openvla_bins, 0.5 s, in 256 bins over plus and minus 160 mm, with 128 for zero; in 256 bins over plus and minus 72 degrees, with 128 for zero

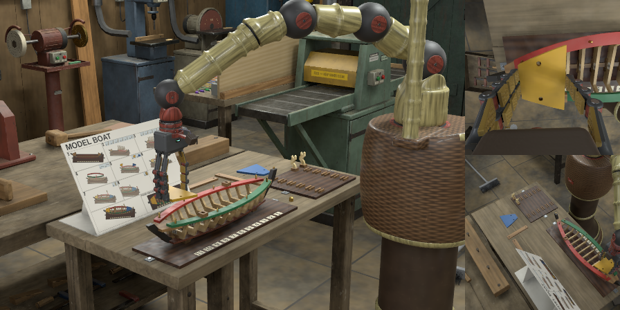R -169 98 1943, 1 95 31, 64 -24 73, 74. Camera 828, 0 -96 -29

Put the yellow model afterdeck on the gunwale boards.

116 164 113 128 128 128 126
